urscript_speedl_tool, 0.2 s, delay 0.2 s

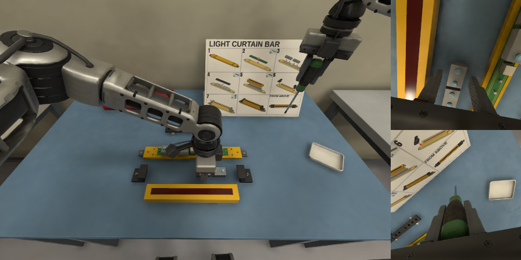R 340 240 423, 0 100 0, 89 0 -45, 29. L 26 436 219, 1 100 0, 1 0 100, 46. Base. Head -2 49. Camera 467, 0 75 66, 100 0 0

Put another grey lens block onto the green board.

speedl(in_tool([0.000, 0.000, 0.000, 0.00, 0.00, 0.00]), a=5) # right
rq_move(210) # right
speedl(in_tool([0.000, -0.001, 0.014, 0.00, 0.00, 0.00]), a=5) # left
rq_move(148) # left
set_base([0.000, 0.000, 0.00])
set_head([0.00, 0.00])
